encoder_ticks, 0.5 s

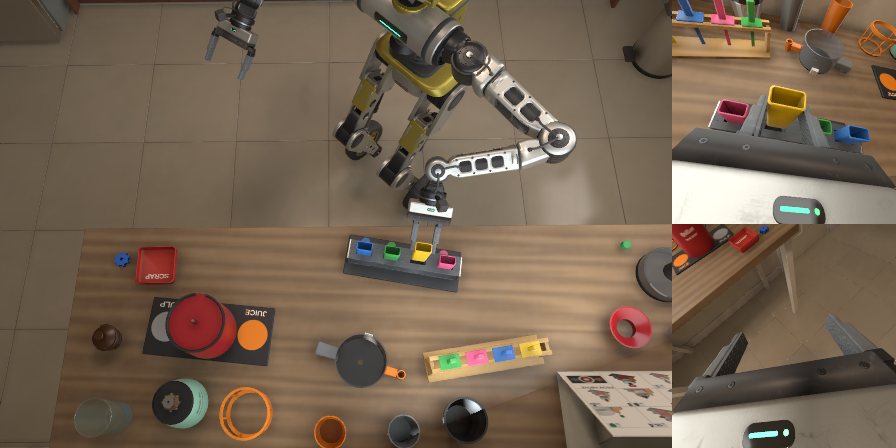R joints 100 93 -104 131 56 -42 -140, 453 -326 991, 77 16 -62, 21 -98 0, 110. L joints 71 89 -86 129 22 -72 -88, 442 452 956, 68 48 -55, 58 -81 0, 43. Torso joints 386. Base. Camera 879 595 2288, -23 -25 -94, -71 70 -1
3185,3109,864,3538,2688,1565,456,110,2857,3060,1067,3511,2300,1227,1049,43,386,0,0,2048

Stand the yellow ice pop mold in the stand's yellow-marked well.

3185,3109,864,3538,2688,1565,456,110,2781,3023,1017,3467,2182,1267,1149,37,386,0,0,2048
